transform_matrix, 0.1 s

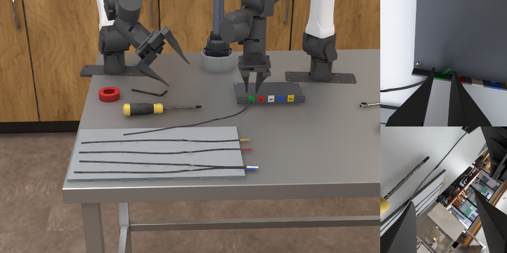R 253 -93 81, 46 75 -47, -42 65 63, 75. L 232 105 32, 17 2 -99, -12 99 0, 23. Camera 1754 105 754, -87 -9 -48, -10 99 -1
right matrix: -0.784 -0.419 0.458 0.253 0.090 0.652 0.752 -0.093 -0.614 0.631 -0.474 0.081; gripper: 0.075
left matrix: -0.979 -0.122 0.166 0.232 -0.120 0.993 0.018 0.105 -0.167 -0.002 -0.986 0.032; gripper: 0.023

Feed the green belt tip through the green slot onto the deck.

right matrix: -0.784 -0.419 0.457 0.252 0.090 0.652 0.752 -0.093 -0.614 0.631 -0.474 0.081
left matrix: -0.978 -0.123 0.171 0.232 -0.121 0.992 0.021 0.106 -0.172 -0.001 -0.985 0.029
